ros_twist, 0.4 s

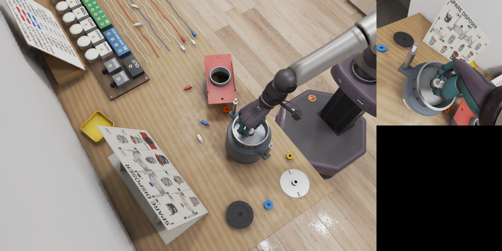R 635 -27 161, 0 0 -100, 100 0 0, 23, tips 15 26 125, 24 64 125, 6 65 126, -10 40 66, -21 39 59. Base. Camera 1023 260 1207, -18 -37 -91, -85 53 -5

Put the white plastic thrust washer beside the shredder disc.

twist: {linear: {x: -0.001, y: 0.000, z: 0.017}, angular: {x: 0.00, y: 0.00, z: 0.00}}
gripper: {position: 0.005}
thumb: {thumb_x: 0.002, thumb_y: 0.035, thumb_z: -0.010}
index: {index_x: -0.001, index_y: -0.009, index_z: -0.004}
middle: {middle_x: 0.000, middle_y: -0.014, middle_z: -0.005}
ring: {ring_x: 0.000, ring_y: 0.000, ring_z: -0.007}
little: {little_x: 0.001, little_y: 0.000, little_z: -0.008}
cmd_vel: {linear: {x: 0.000, y: 0.000}, angular: {z: 0.000}}
